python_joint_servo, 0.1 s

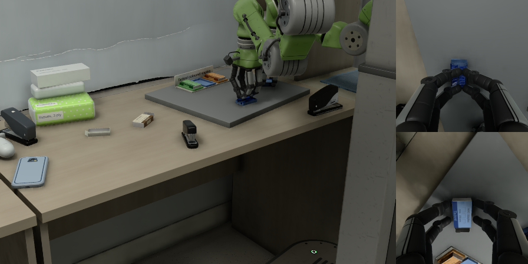R joints 0 -23 42 88 135 131 1, 420 -189 38, 6 4 -100, -67 74 0, 44, tips 18 -30 146, 18 30 147, -18 30 147, -18 -30 146. L joints -35 -21 48 79 130 135 -23, 370 -4 43, 0 0 -100, 99 -14 0, 0, tips 18 6 145, 18 -8 145, -18 -8 145, -18 9 146. Torso joints 699. Base. Camera -645 1334 625, 62 -68 -39, -74 -67 1
right.servo_j([0.007, -0.408, 0.740, 1.536, 2.359, 2.281, 0.016])
right.gripper.move(0.044)
right.move_thumb(0.018, -0.030, 0.146)
right.move_index(0.018, 0.030, 0.147)
right.move_middle(-0.018, 0.030, 0.147)
right.move_ring(-0.018, -0.030, 0.146)
left.servo_j([-0.607, -0.363, 0.834, 1.383, 2.267, 2.352, -0.407])
left.gripper.move(0.000)
left.move_thumb(0.018, 0.006, 0.145)
left.move_index(0.018, -0.008, 0.145)
left.move_middle(-0.018, -0.008, 0.145)
left.move_ring(-0.018, 0.009, 0.146)
torso.move(0.699)
base.move(0.000, 0.000, 0.000)

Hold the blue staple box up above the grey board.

right.servo_j([0.008, -0.403, 0.727, 1.535, 2.371, 2.263, 0.027])
left.servo_j([-0.607, -0.362, 0.830, 1.384, 2.270, 2.347, -0.404])
left.move_thumb(0.018, 0.002, 0.143)
left.move_index(0.018, 0.000, 0.142)
left.move_middle(-0.018, 0.001, 0.141)
left.move_ring(-0.018, -0.002, 0.141)
